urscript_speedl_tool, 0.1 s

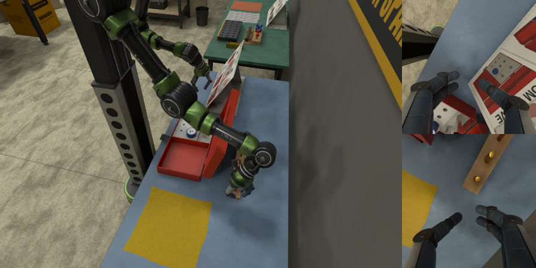R 146 839 450, 2 100 1, 94 -2 35, 24, tips 0 -21 145, 12 20 147, -12 20 147. L -1 827 1125, -4 100 -2, 96 4 28, 34, tips 0 26 145, 12 -25 146, -12 -26 146. Base. Camera 947, 0 74 68, 100 0 0

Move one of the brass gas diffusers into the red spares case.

speedl(in_tool([0.155, 0.017, 0.070, -0.04, 0.00, 0.51]), a=5) # right
rq_move(206) # right
set_thumb([0.000, 0.000, 0.000]) # right
set_index([0.000, 0.000, 0.000]) # right
set_middle([0.000, 0.000, 0.000]) # right
speedl(in_tool([0.148, 0.116, -0.001, -0.05, -0.02, -0.63]), a=5) # left
rq_move(175) # left
set_thumb([0.000, 0.000, 0.000]) # left
set_index([0.000, 0.000, 0.000]) # left
set_middle([0.000, 0.000, 0.000]) # left
set_base([0.000, 0.000, 0.00])
